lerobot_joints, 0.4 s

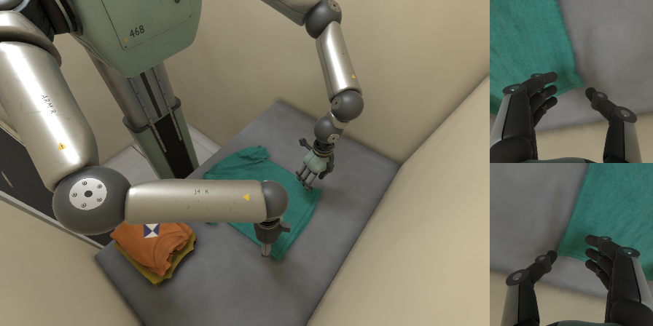R joints 65 20 -93 72 -67 -22 20, 558 -90 77, 9 3 -100, -48 88 -2, 45, tips 0 -32 145, 23 30 146, 0 30 147, -23 30 147. L joints 61 32 -84 79 -69 -24 18, 552 175 81, 9 -3 -100, 39 92 0, 45, tips 0 32 145, 23 -30 146, 0 -31 147, -23 -30 146. Torso joints 905. Base. Camera 650 -291 785, -38 42 -82, 76 65 -2
{"right_j1.pos": 65.2, "right_j2.pos": 19.7, "right_j3.pos": -92.7, "right_j4.pos": 72.5, "right_j5.pos": -66.7, "right_j6.pos": -21.7, "right_j7.pos": 19.9, "right_grip.pos": 35, "right_thumb_x.pos": 0.0, "right_thumb_y.pos": -32.1, "right_thumb_z.pos": 144.9, "right_index_x.pos": 23.0, "right_index_y.pos": 30.2, "right_index_z.pos": 146.5, "right_middle_x.pos": 0.0, "right_middle_y.pos": 30.3, "right_middle_z.pos": 146.7, "right_ring_x.pos": -23.0, "right_ring_y.pos": 30.2, "right_ring_z.pos": 146.6, "left_j1.pos": 60.6, "left_j2.pos": 31.8, "left_j3.pos": -84.5, "left_j4.pos": 79.0, "left_j5.pos": -68.8, "left_j6.pos": -24.2, "left_j7.pos": 17.8, "left_grip.pos": 35, "left_thumb_x.pos": 0.0, "left_thumb_y.pos": 31.8, "left_thumb_z.pos": 144.8, "left_index_x.pos": 23.0, "left_index_y.pos": -30.4, "left_index_z.pos": 146.5, "left_middle_x.pos": 0.0, "left_middle_y.pos": -30.5, "left_middle_z.pos": 146.8, "left_ring_x.pos": -23.0, "left_ring_y.pos": -30.3, "left_ring_z.pos": 146.4, "t1.pos": 904.9, "forward.pos": 0.0, "left.pos": 0.0, "turn_left.pos": 0.0}

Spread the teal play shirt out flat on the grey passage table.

{"right_j1.pos": 63.7, "right_j2.pos": 17.8, "right_j3.pos": -89.6, "right_j4.pos": 66.4, "right_j5.pos": -67.0, "right_j6.pos": -21.8, "right_j7.pos": 28.7, "right_grip.pos": 36, "right_thumb_x.pos": 0.0, "right_thumb_y.pos": -31.6, "right_thumb_z.pos": 144.4, "right_index_x.pos": 23.0, "right_index_y.pos": 30.0, "right_index_z.pos": 146.4, "right_middle_x.pos": 0.0, "right_middle_y.pos": 30.0, "right_middle_z.pos": 146.6, "right_ring_x.pos": -23.0, "right_ring_y.pos": 29.9, "right_ring_z.pos": 146.6, "left_j1.pos": 59.3, "left_j2.pos": 31.0, "left_j3.pos": -81.9, "left_j4.pos": 75.0, "left_j5.pos": -68.6, "left_j6.pos": -24.7, "left_j7.pos": 26.4, "left_grip.pos": 35, "left_thumb_x.pos": 0.0, "left_thumb_y.pos": 32.1, "left_thumb_z.pos": 144.8, "left_index_x.pos": 23.0, "left_index_y.pos": -30.6, "left_index_z.pos": 146.5, "left_middle_x.pos": 0.0, "left_middle_y.pos": -30.7, "left_middle_z.pos": 146.8, "left_ring_x.pos": -23.0, "left_ring_y.pos": -30.9, "left_ring_z.pos": 146.4, "t1.pos": 904.9, "forward.pos": -0.1, "left.pos": 0.0, "turn_left.pos": 0.0}
